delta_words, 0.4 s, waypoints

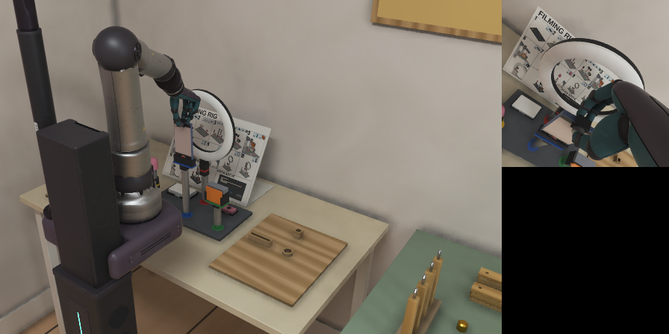R -206 665 1546, -4 100 1, 52 1 86, 19, tips 16 29 124, 24 63 125, 6 63 125, -10 43 56, -22 42 51. Base. Camera 1781, 1 47 88, 100 -2 0

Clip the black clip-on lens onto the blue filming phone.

R left 1 up 5 near 1 tipaway 0 close 15t504533486i498483494m500485493r500500500l501500501 B500500500
